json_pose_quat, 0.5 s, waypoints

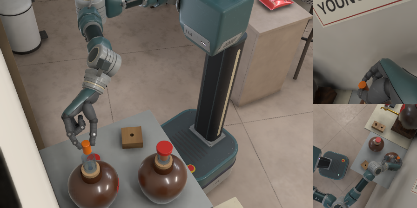R 689 209 282, 25 76 -61, 95 -32 -1, 7, tips 15 32 124, 15 63 125, 7 45 62, -10 43 56, -22 41 51. Base. Camera 918 738 1059, -44 -50 -75, -77 64 3
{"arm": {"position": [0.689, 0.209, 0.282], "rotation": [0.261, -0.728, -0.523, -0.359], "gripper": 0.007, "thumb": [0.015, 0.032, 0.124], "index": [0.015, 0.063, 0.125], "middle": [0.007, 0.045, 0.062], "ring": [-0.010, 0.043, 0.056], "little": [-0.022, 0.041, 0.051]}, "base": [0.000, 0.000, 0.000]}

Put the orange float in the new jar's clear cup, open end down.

{"arm": {"position": [0.691, 0.212, 0.274], "rotation": [0.261, -0.728, -0.522, -0.360], "gripper": 0.000, "thumb": [0.017, 0.047, 0.120], "index": [0.018, 0.048, 0.121], "ring": [-0.011, 0.042, 0.056], "little": [-0.021, 0.041, 0.052]}, "base": [-0.001, 0.000, 0.000]}
